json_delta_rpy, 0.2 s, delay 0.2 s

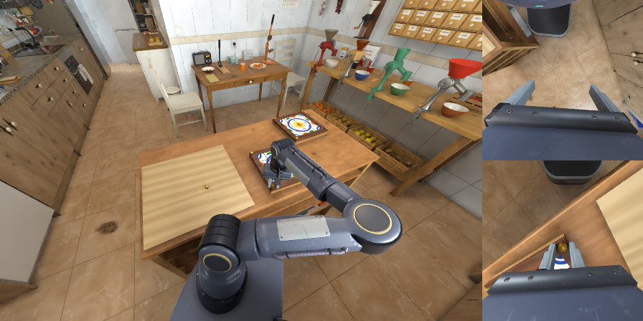R -76 -516 57, 0 0 -100, 100 9 0, 26. L 404 184 324, 0 0 -100, 0 100 0, 110. Base. Head -79 47. Camera -15 -79 666, 13 -67 -73, -98 -20 0

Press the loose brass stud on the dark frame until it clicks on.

{"right": {"position": {"x": -0.2, "y": 0.5, "z": 10.1}, "grip": 0.21}}
